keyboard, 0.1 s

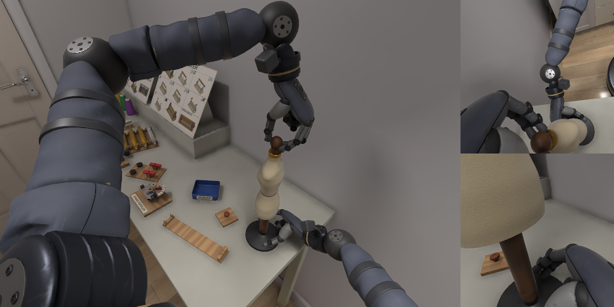R 109 614 418, -75 66 5, -2 -9 100, 66, tips 20 6 125, 24 87 125, 8 87 125, -10 41 64, -21 39 58. L 104 278 415, -32 94 12, -88 -34 33, 21, tips 14 -28 124, 23 -64 126, 6 -64 125, -10 -42 56, -22 -42 51. Base. Head 45 37. Camera 1438, 0 60 80, 100 0 0

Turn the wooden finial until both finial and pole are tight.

R> x2 L> a1 e13 x15
